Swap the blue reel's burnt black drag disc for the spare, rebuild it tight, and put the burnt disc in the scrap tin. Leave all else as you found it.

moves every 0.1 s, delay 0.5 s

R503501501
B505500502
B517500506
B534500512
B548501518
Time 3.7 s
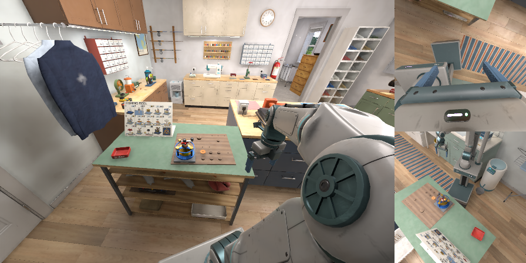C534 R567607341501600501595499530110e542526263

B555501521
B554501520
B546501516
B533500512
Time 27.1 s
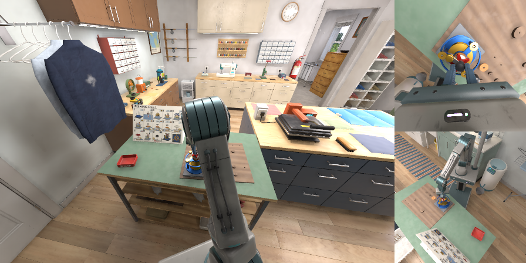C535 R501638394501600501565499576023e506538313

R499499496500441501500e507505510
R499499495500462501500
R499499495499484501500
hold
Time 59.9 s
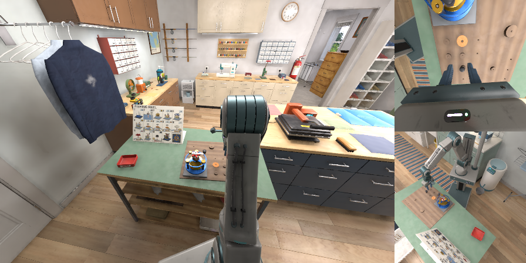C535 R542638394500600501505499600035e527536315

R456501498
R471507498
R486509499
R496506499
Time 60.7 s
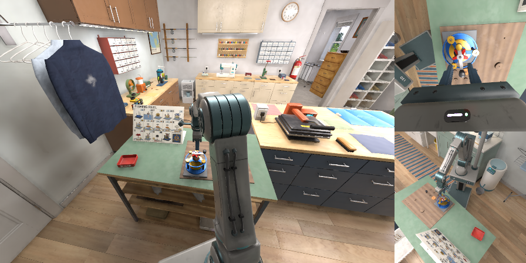C535 R502628394501600501505499600035e515535310

hold
R502501499
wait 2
R501500499
hold
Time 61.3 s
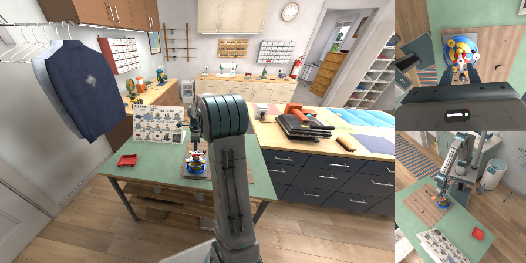C535 R500630394500600501505499600035e514535311

hold
R501504499500499500500
R501509498500498500500
R501515498
R502519498500499500500e492510516
R502520499
R500517499
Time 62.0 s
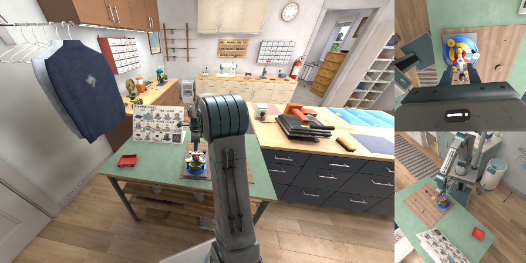C535 R501630394500600501505499600035e514535311

R500512499
R501508498
hold
R501502499
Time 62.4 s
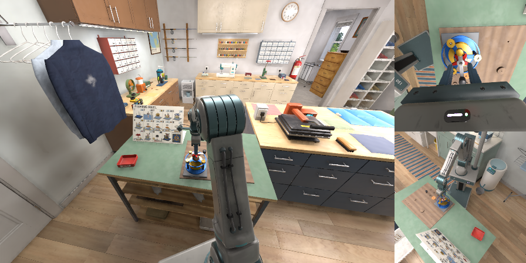C535 R501636394500600501503499600035e514536313

R501501499500500500465
hold
hold
hold
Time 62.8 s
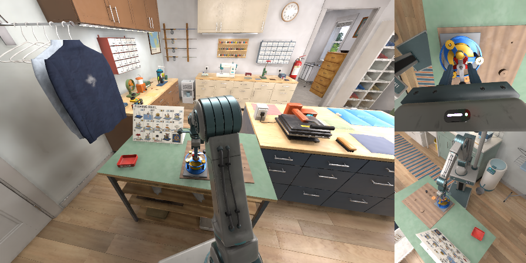C535 R501640394500600501503499600035e513538315

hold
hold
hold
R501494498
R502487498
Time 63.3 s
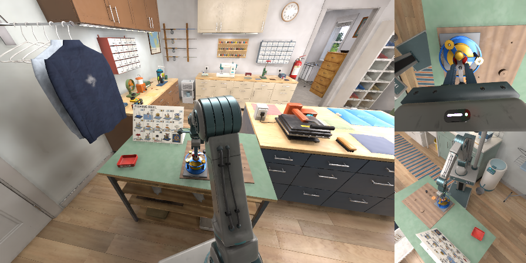C535 R501640394500600501503499600021e513538315

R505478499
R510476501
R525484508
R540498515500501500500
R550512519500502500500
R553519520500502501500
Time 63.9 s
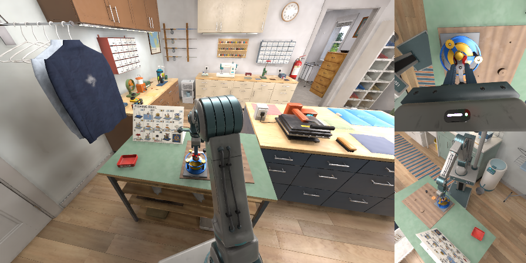C535 R501638394500600501503499600021e513537314

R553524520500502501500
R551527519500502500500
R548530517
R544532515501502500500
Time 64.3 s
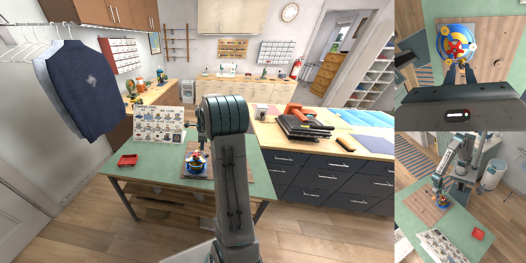C535 R513632398501600501503499600014e517537315

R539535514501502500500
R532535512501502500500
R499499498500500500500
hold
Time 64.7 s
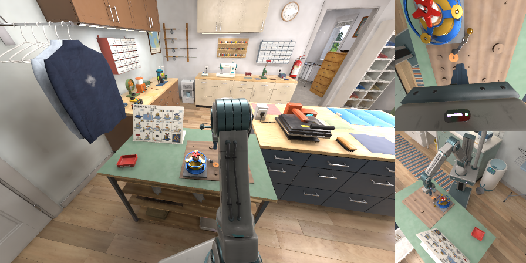C535 R533642406500600500506500600000e523542324

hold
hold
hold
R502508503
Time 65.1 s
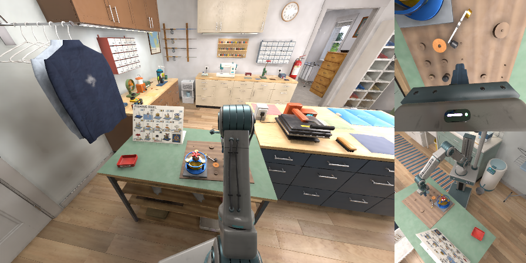C535 R546654411500600500508500600000e530551334

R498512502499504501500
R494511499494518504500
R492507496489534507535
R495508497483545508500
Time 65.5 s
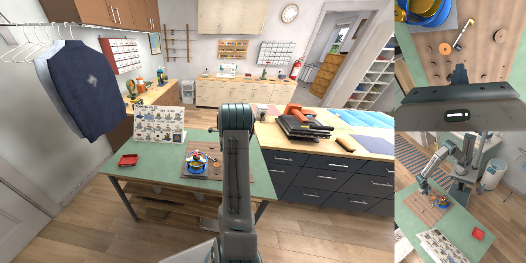C535 R544650411500600500508500600000e530548334

R496511498479550507500
R495510498476551504500
R494508496473551501500
R494508496470549499500
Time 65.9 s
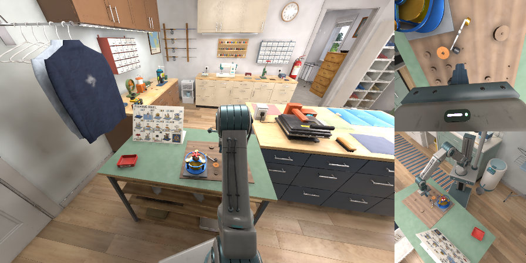C535 R542654410498600497517503598000e529551335

R495509497468548497500
R495509497466545493500
R495507497464543491500
R495507497464538490500
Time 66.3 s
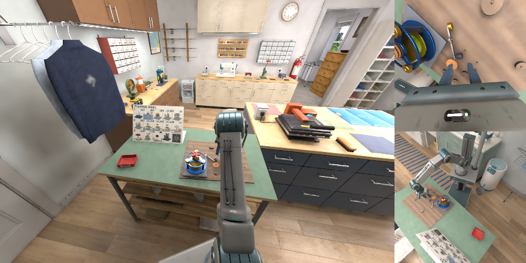C535 R539657410478594475578532553035e530562344

R497506496467532490500
R498505496475523492500
R499503496484514494500
R500502497492507497500
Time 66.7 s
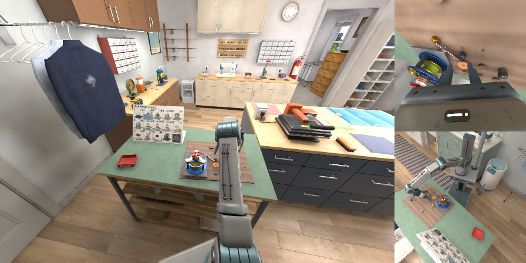C535 R536660409460580456592533478035e533578354

hold
hold
hold
hold
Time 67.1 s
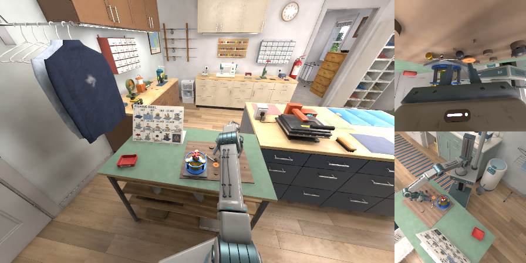C535 R535662409449567445577506436035e537594360

hold
hold
R499500497
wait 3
R499505498
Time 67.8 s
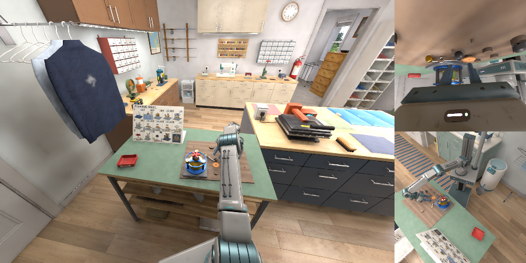C535 R535663409447564444573500431035e538596361

R498509497500501500500
R498514497
R499516497
R500516498
R500513498
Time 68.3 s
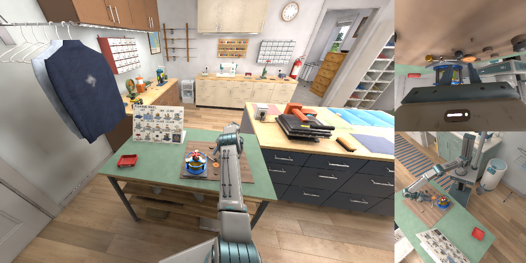C535 R534662408447564444573500431035e538596361

R501508498
R500505498
hold
hold
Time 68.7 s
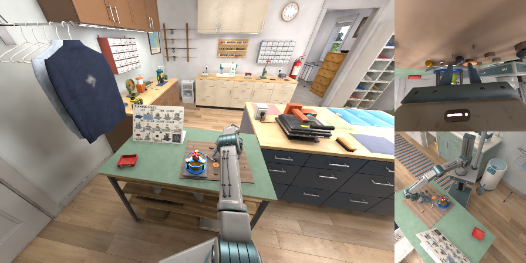C535 R534667408447564444572500431035e538598361

R500501497
R500501497500500500465
hold
hold
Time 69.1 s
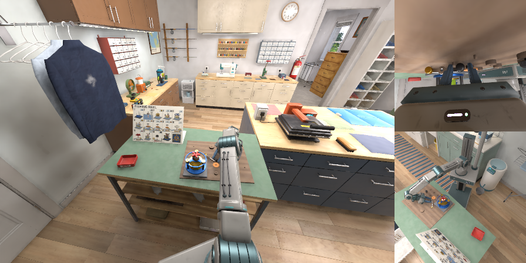C535 R534671408447564444572500431035e538600362

hold
hold
hold
hold
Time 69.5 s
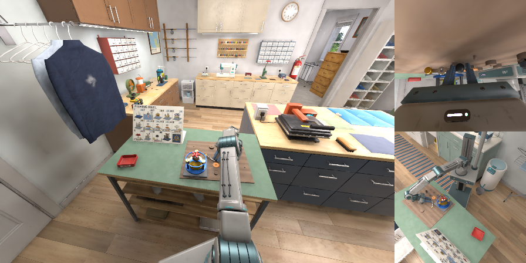C535 R534671408447564444572499431024e538600362

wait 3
R500497498e497510501
R501492498501501500500
R503483498502501496500
R507477498503502490500
R517477498507503479500
R529481498511506469500
R539485498514508463500
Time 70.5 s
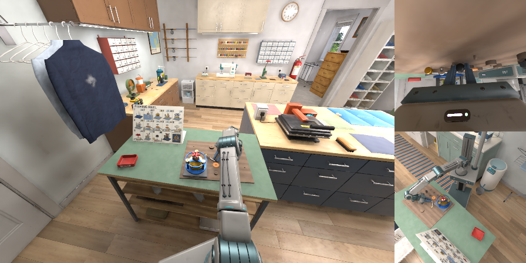C535 R534671408447564444572499431020e537600362

R543489498516509462500
R546494498518509462500
R548496498519510463500e456482484
R548499498520510464500
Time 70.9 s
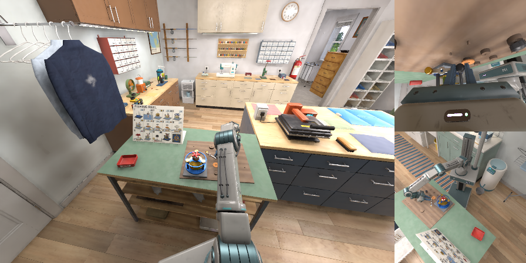C535 R536664408452570447570495429020e533589359

R548502498522510465500
R547506498523509466500
R544508498524509468500
R534512499521507473500
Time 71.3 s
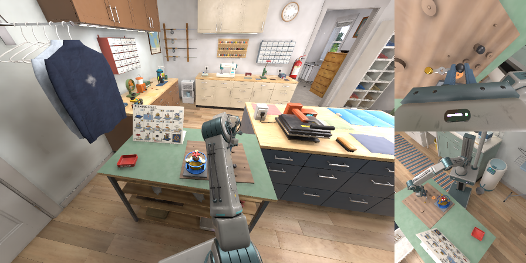C535 R551658407489594467554478419020e518570350

R524514499517505480500
R514512499510503488500
R507510499
hold
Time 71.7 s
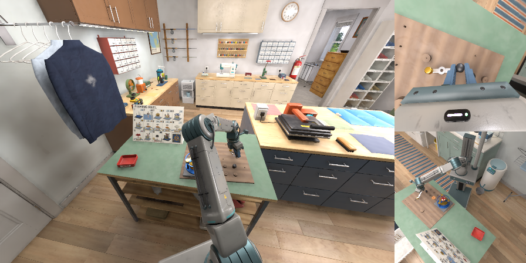C535 R573658407539592496528484405020e501567344

hold
hold
R501503499
R501506499
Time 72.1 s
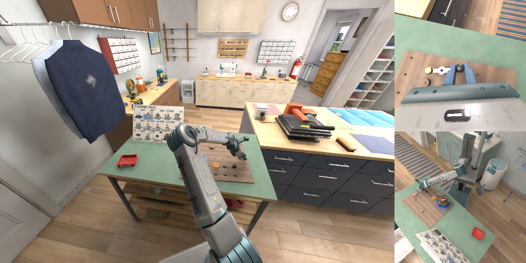C535 R583662406563577511519499402020e488577345

R501508499
R500508499
R500506498
R501504498
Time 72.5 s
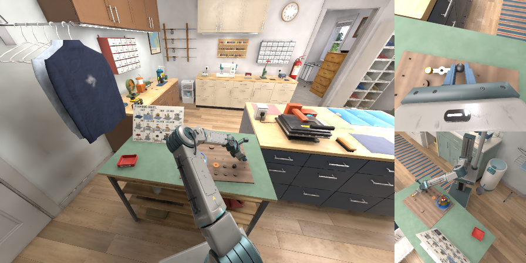C535 R583664406565575512518500402020e487579346

R501502499
hold
hold
R501501499500500500514
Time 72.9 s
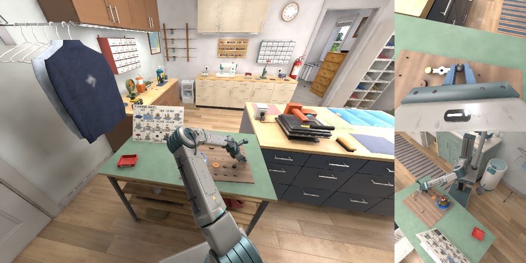C535 R583667406565575512518500402020e487580347

hold
hold
hold
R500497499
R500491499
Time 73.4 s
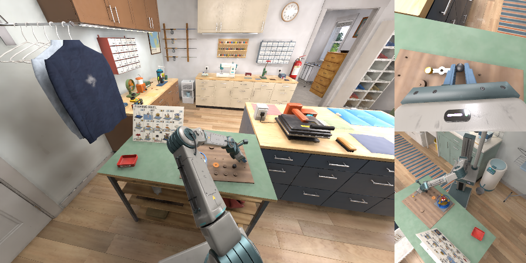C535 R584667406565575512518500402020e487580347

R498483499500499501500
R494475498498498502500
R484469497495494504500
R469467494491490508500
R457469492488486510530
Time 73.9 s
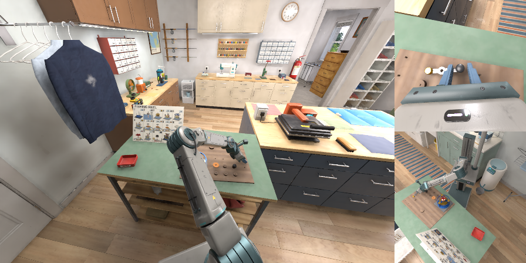C535 R583667406565575512518500402034e487580347

R451473491487484511500e500471476
R447478491487484512500
R445480491488484512500
R444482490489483512500
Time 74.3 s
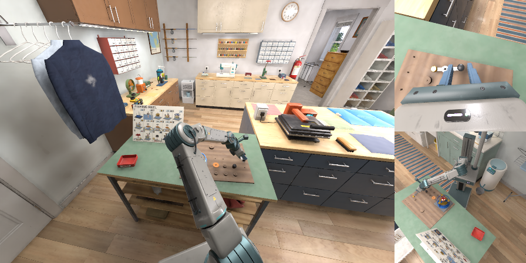C535 R580658406562577512522498402034e487573342

R443484490490482513500
R442485490491482513500
R442486490491482513500
R442487489492481513500
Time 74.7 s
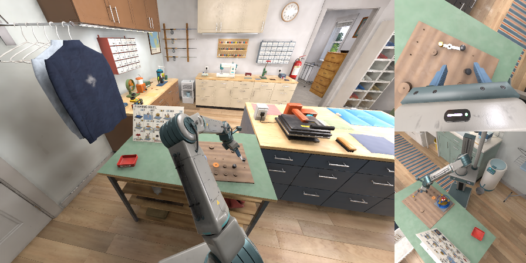C535 R561647403547588510543487411064e488557330

R442488490493481514500
R444490490495482514500
R448492491496484512500e500501500
R458496492497487510500e497504503
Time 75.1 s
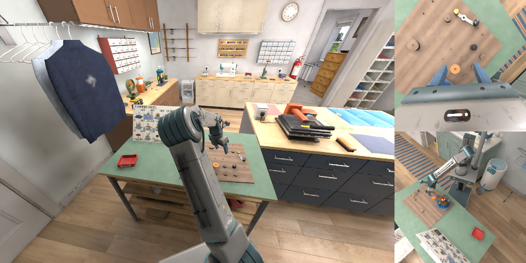C535 R538640400530595506566484426064e491547320

R471500494498491507500
R485502496499495505500
hold
hold
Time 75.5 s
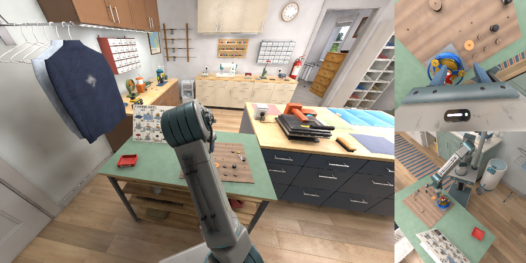C535 R515635397511599502585492447064e495541313

hold
R501500499
hold
hold
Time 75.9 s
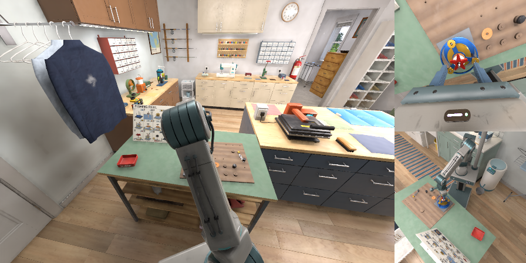C535 R502633395500600500592500460064e496540312

R502500499
hold
hold
hold
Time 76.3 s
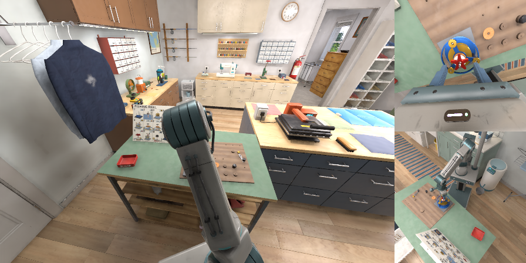C535 R501634395499600500592501460064e496540311

R500504500500499500500
R500509500
R500515500
R501519499
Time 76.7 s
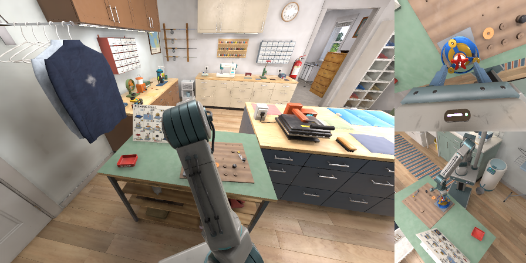C535 R501633395499600500592501460064e496540311

R501518499
R501515498
R501510499
R501506499
R501503499
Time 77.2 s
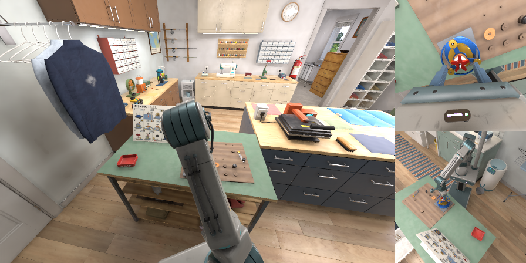C535 R501637395499600500592500461064e495541313

hold
hold
R501500499500500500460
R501501499500500500460
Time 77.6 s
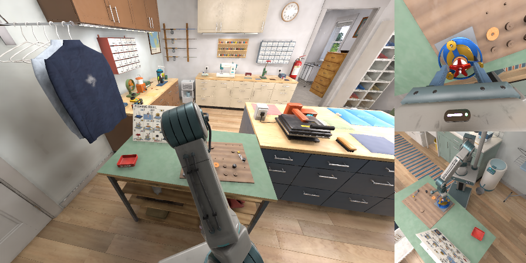C535 R501643395499600500592500461064e494543315

R502501499500500500460
R501501499500500500490
R501501499500500500490
R501501499500500500490
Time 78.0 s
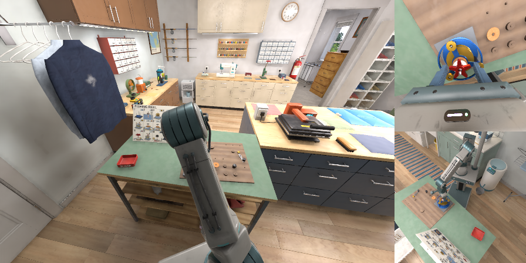C535 R501643395500600500592500461064e494543315

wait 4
R501501500500476500500
R501501501501453500500
R501501502501441501500
R502501502501440501500e511503512
R502501502501440501500
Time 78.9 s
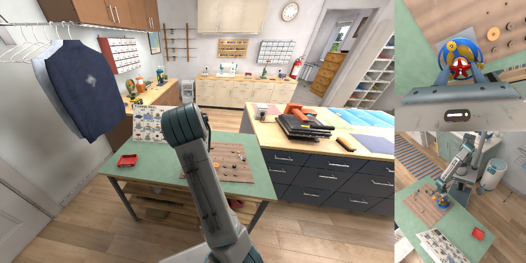C535 R501643395499600500592500461051e494543315

R502501501501445501500
R502501502500464501500
R503501502
hold
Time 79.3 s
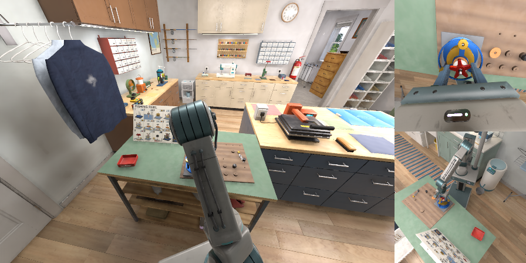C535 R501643396500600500599500511051e499542317

R503501502500500501500
hold
hold
R504501502500501501514
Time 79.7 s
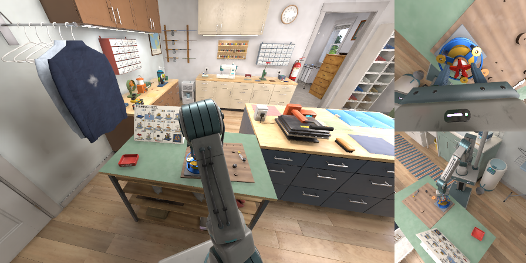C535 R502643398500600500566500576051e506541322

hold
R503501502
R500501500500500500500
R500500498
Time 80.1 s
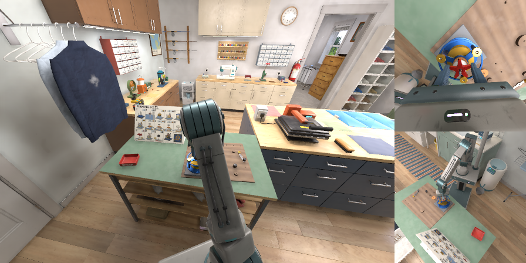C534 R503643400500600500565500576051e508542324

R505499494
R511498490
R516497491
R520497496501501500500
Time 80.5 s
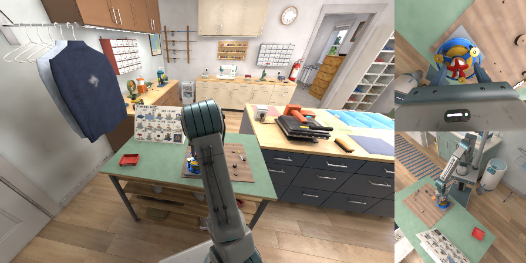C534 R504643400499600500566501576065e507542324

R525498503501502500500
R529498511
R527499522500502500500
R521501532500503501500
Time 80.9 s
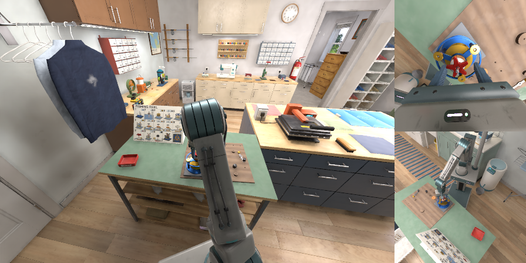C535 R504644396499600499565501576066e506541319

R507502536
R495501528
R483499517501502500500
R474497507
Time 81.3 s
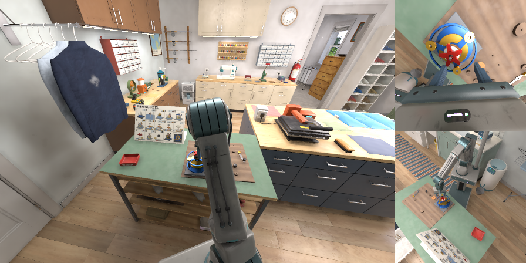C534 R513643398500600500566500575065e512540324

R468495494501501499500
R473498490
R482501485500502500500
R489501479
